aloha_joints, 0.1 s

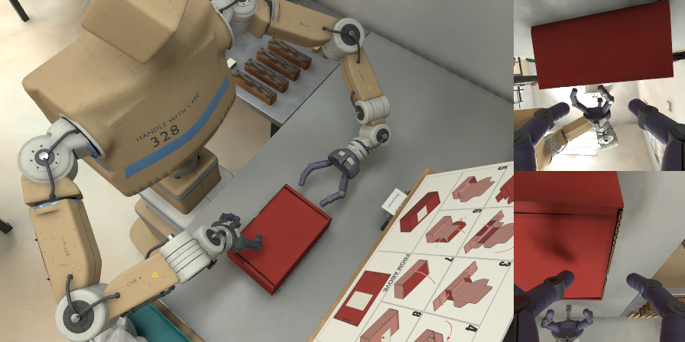R joints 68 34 -68 114 -71 -5 -16, 341 -63 111, -1 58 -81, -100 2 3, 58, tips 0 -36 146, 0 38 147. L joints 72 40 -105 68 -14 64 -47, 413 132 108, -17 -96 -23, 98 -19 7, 65, tips 0 41 147, 0 -41 146. Torso joints 475. Base. Camera 584 -316 1070, -30 37 -88, 78 63 -1
[1.250, 0.703, -1.825, 1.190, -0.236, 1.123, -0.823, 0.52, 0.000, 0.041, 0.147, 0.000, -0.041, 0.146, 1.182, 0.594, -1.179, 1.990, -1.236, -0.083, -0.283, 0.46, 0.000, -0.036, 0.146, 0.000, 0.038, 0.147, 0.475, 0.000, 0.000, 0.000]

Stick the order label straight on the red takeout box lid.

[1.310, 0.850, -1.845, 1.384, -0.193, 0.911, -0.934, 0.41, 0.000, 0.032, 0.146, 0.000, -0.033, 0.146, 1.234, 0.603, -1.198, 1.927, -1.234, -0.022, -0.557, 0.28, 0.000, -0.023, 0.146, 0.000, 0.026, 0.147, 0.474, 0.000, 0.000, 0.000]
